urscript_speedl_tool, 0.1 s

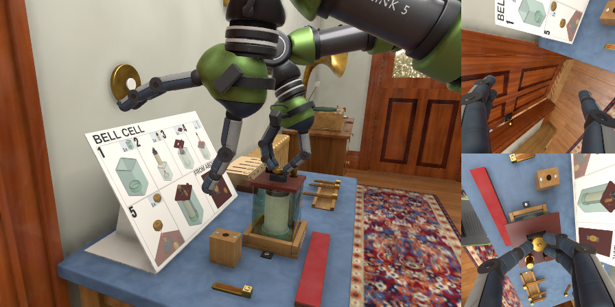R 111 190 619, -14 99 8, -84 -17 51, 14, tips 0 -16 144, 12 16 146, -12 15 146. L -75 87 379, -69 71 16, 69 71 -16, 126, tips 0 75 145, 12 -74 147, -12 -74 147. Base. Camera 378, 0 26 97, 100 -1 0

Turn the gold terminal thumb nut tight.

speedl(in_tool([0.000, -0.005, 0.000, -0.07, -0.15, 0.68]), a=5) # right
rq_move(255) # right
set_thumb([0.000, 0.000, 0.000]) # right
set_index([0.000, 0.000, 0.000]) # right
set_middle([0.000, 0.000, 0.000]) # right
speedl(in_tool([0.000, 0.000, 0.000, 0.00, 0.00, 0.00]), a=5) # left
rq_move(0) # left
set_thumb([0.000, 0.000, 0.000]) # left
set_index([0.000, 0.000, 0.000]) # left
set_middle([0.000, 0.000, 0.000]) # left
set_base([0.000, 0.000, 0.00])
